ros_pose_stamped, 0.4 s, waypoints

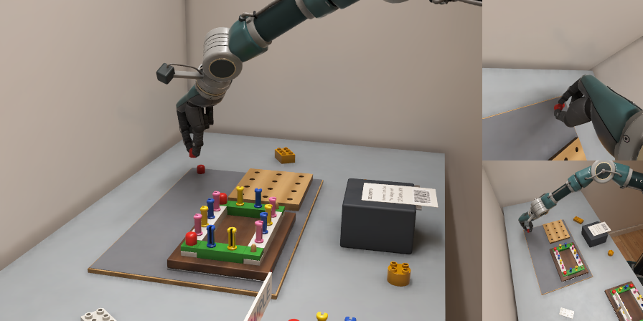R 177 -867 78, -1 0 -100, -17 -99 0, 4, tips 15 32 124, 16 59 126, 7 43 68, -9 40 60, -21 40 55. Base. Camera 829 74 443, -60 -73 -33, -77 64 0
pose: {position: {x: 0.1775, y: -0.8672, z: 0.0775}, orientation: {x: -0.996, y: 0.085, z: 0.003, w: 0.002}}
gripper: {position: 0.0041}
thumb: {thumb_x: 0.0154, thumb_y: 0.0319, thumb_z: 0.1244}
index: {index_x: 0.0159, index_y: 0.0587, index_z: 0.1258}
middle: {middle_x: 0.0066, middle_y: 0.0434, middle_z: 0.0682}
ring: {ring_x: -0.0095, ring_y: 0.0402, ring_z: 0.0597}
little: {little_x: -0.0213, little_y: 0.0395, little_z: 0.0545}
base: {forward: 0.0000, left: 0.0000, turn_left: 0.000}

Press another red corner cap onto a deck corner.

pose: {position: {x: 0.1835, y: -0.7894, z: 0.1004}, orientation: {x: -0.996, y: 0.085, z: 0.004, w: 0.004}}
gripper: {position: 0.0000}
thumb: {thumb_x: 0.0163, thumb_y: 0.0398, thumb_z: 0.1225}
index: {index_x: 0.0171, index_y: 0.0516, index_z: 0.1234}
middle: {middle_x: 0.0066, middle_y: 0.0445, middle_z: 0.0645}
ring: {ring_x: -0.0105, ring_y: 0.0419, ring_z: 0.0578}
little: {little_x: -0.0214, little_y: 0.0410, little_z: 0.0529}
